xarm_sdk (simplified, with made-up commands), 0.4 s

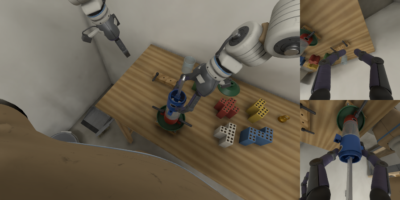R 328 37 194, -19 42 -89, -91 -41 0, 54, tips 0 -35 146, 0 36 146. L 436 288 219, 26 -20 -94, 60 80 0, 20, tips 0 18 146, 0 -18 146. Base. Head 23 60. Camera 79 29 591, 46 20 -87, 39 -92 0
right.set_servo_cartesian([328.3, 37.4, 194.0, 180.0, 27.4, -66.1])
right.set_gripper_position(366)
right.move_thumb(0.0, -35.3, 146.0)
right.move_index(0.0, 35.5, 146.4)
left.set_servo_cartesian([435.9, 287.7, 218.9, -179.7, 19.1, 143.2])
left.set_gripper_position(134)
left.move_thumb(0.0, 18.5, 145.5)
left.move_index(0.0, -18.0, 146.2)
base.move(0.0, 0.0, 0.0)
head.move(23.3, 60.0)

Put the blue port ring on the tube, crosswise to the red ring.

right.set_servo_cartesian([330.1, 34.9, 197.8, 179.9, 27.5, -66.1])
right.set_gripper_position(514)
right.move_thumb(0.0, -46.2, 146.0)
right.move_index(0.0, 46.5, 146.4)
left.set_servo_cartesian([496.4, 210.9, 154.1, -180.0, 12.1, 164.3])
left.set_gripper_position(135)
left.move_index(0.0, -17.8, 146.1)
